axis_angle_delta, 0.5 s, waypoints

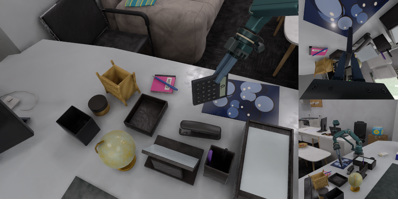R 368 -57 127, 40 58 -71, -59 76 28, 15. Camera 318 453 682, 35 -51 -78, -92 -37 -17

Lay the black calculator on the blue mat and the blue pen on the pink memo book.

position: -7.4 -3.5 -4.6; rotation: 0.77 0.48 -0.43 40.2; gripper: 0.0
